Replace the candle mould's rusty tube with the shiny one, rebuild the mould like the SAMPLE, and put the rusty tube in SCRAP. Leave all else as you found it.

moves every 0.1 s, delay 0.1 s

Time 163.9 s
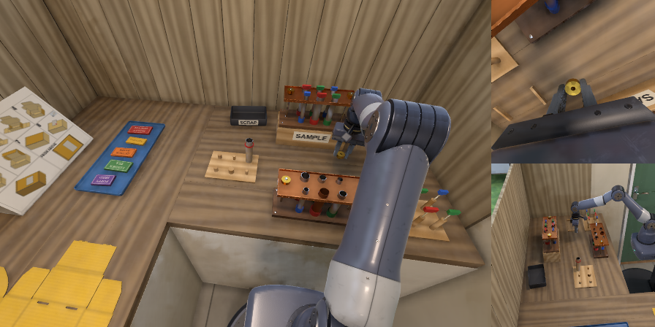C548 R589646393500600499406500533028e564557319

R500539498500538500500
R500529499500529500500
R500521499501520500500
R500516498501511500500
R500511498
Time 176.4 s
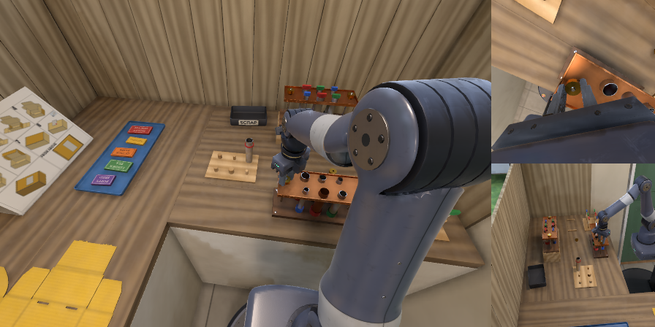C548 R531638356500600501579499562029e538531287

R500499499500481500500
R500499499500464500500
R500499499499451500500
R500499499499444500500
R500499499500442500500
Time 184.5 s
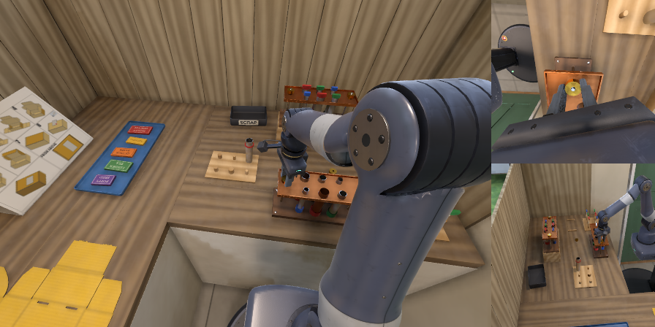C548 R531638356500600500468500595028e538531287

R500499499499443500500
R500499499499442500500
R500499500500442500500
R500499500500443500500
R500499500500443500500
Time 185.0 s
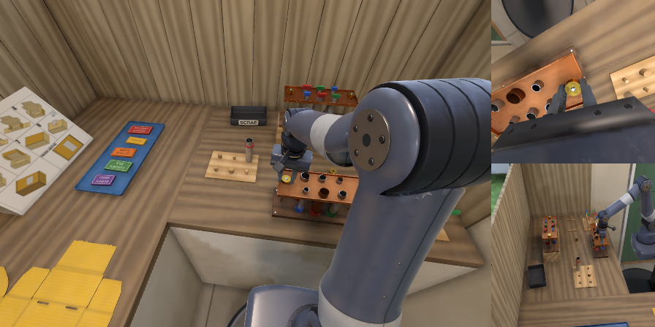C548 R531638356500600500402500517028e538531287

R500499500500443500500
R500499500500443500500
R500499500500442500500
R500499500500442500500
R500499499500444500500
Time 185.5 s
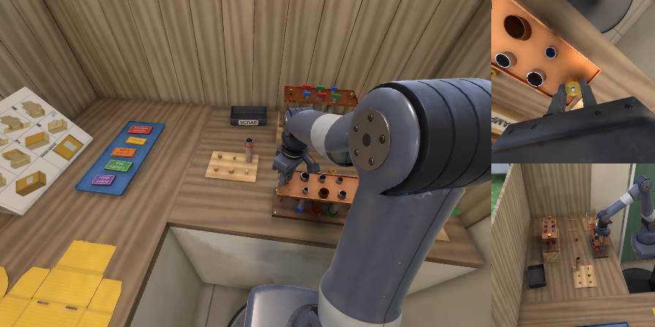C548 R531638356500600500438500421028e539531287

R500499499500443500500
R500499499500442500500
R500499499500443500500
R500499499500443500500
R500499499500443500500
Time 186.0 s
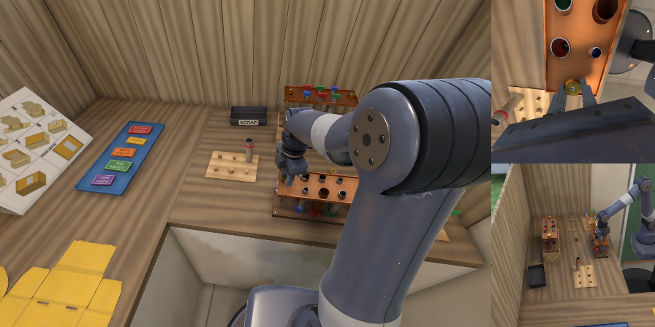C548 R531638356500600500529500404028e539531287

R500499499500444500500
R500499499500447500500
R500499499500454500500
R500499499500468500500
R500499499500484500500
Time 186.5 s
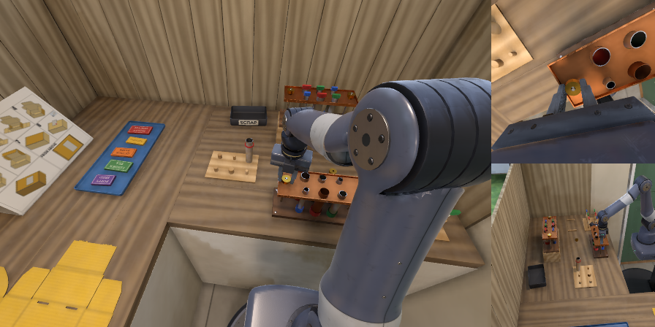C548 R531638356500600500596500471028e539531287

hold
hold
R500499499500500500515
R500499499500500500508
hold
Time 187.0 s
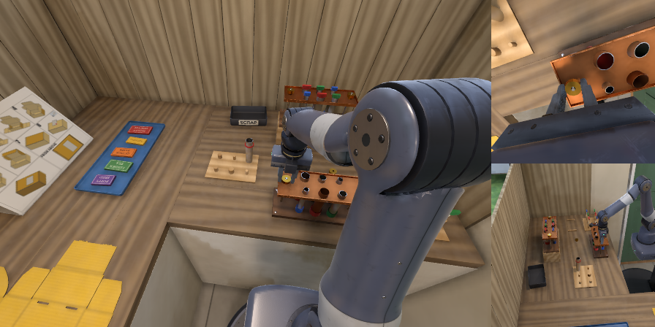C548 R531638356500600500599500485030e539531287

hold
R501500499500503500500
R501500499500519500500
R501500500500536500500
R501499500500548500500
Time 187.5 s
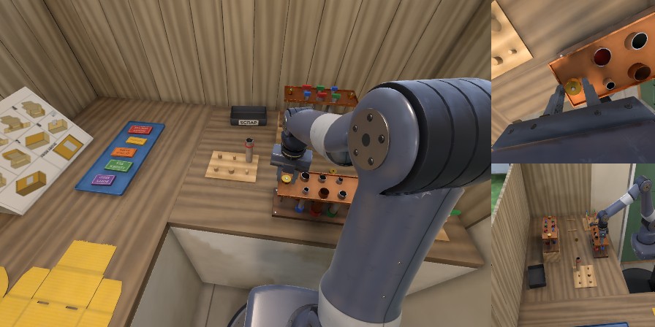C548 R531638356500600500594500466036e539531287

R500499499500553500500
R500499499501557500500
R501500499500556500500
R501500499500556500500
R500500500500557500500
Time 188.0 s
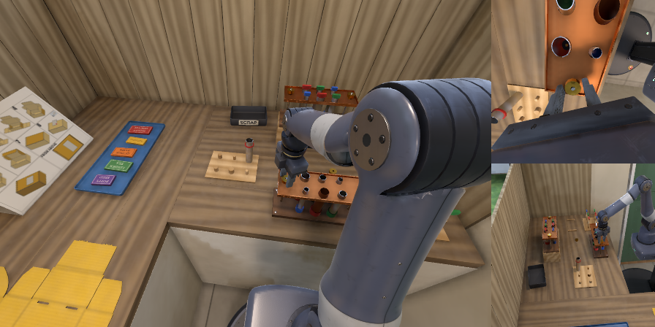C548 R531638356500600500531500405036e539531287

R500499499500557500500
R501499499500557500500
R501499499500557500500
R501500500500558500500
R500500500500558500500
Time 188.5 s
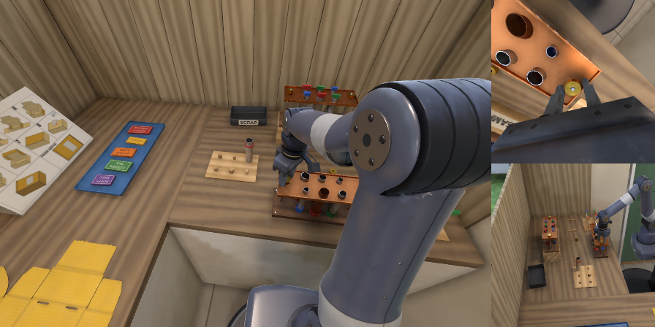C548 R531638356500600500425500434036e539531287

R500499499500557500500
R500499499500556500500
R501500499500557500500
R501500500500556500500
R501499499500557500500
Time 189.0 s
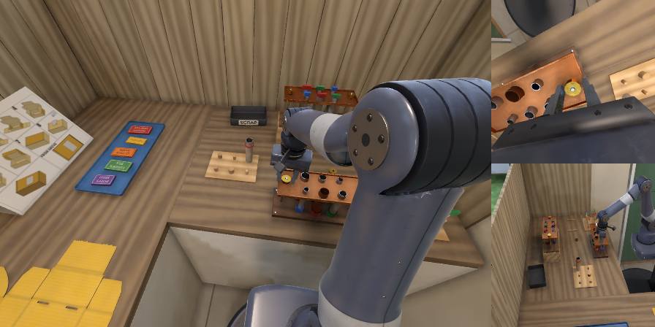C548 R531638356500600500406500535036e539531287

R501499499500556500500
R500499499501557500500
R500500500501557500500
R500500499500558500500
R501500499500557500500
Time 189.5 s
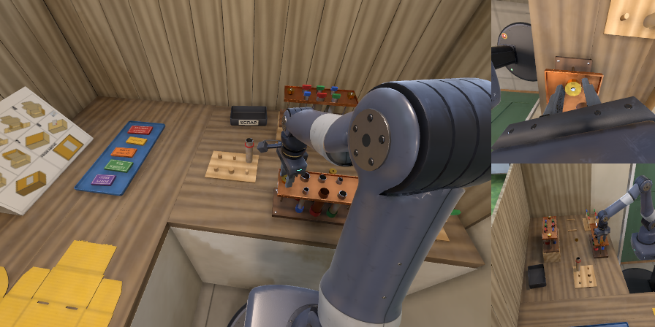C548 R531638356500600500485500599036e539531287

R501499499500557500500
R501499500500556500500
R501499500501557500500
R500500499501550500500
R500499499500541500500
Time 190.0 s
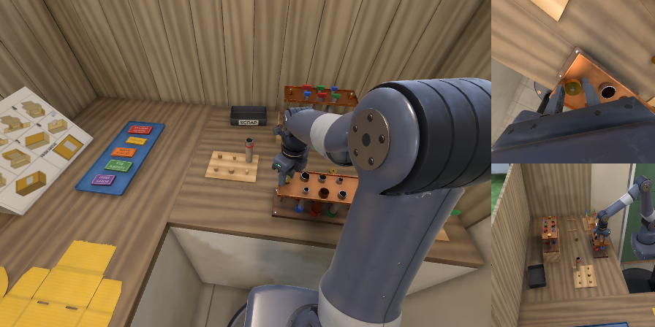C548 R531638356500600500572500569036e539531287

R500499499500524500500
hold
R501500499500501500500
hold
R501500500500500500484
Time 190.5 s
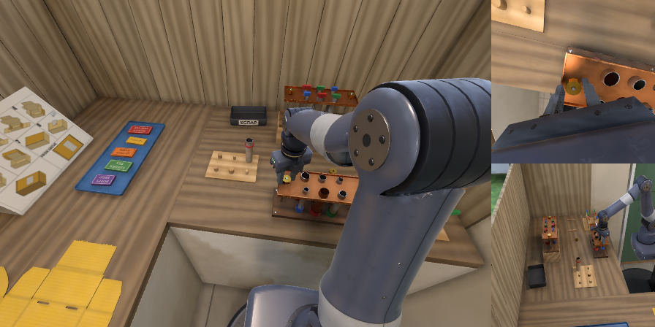C548 R531638356500600500593500537036e539531287

hold
hold
hold
R500499499500497500500
R500499499500482500500
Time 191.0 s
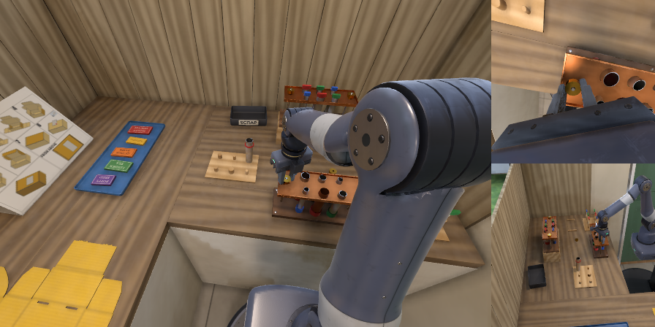C548 R531638356500600500593500537028e539531287

R500499499500464500500
R500499499500451500500
R500499499500446500500
R500499499500443500500
R500499499500443500500
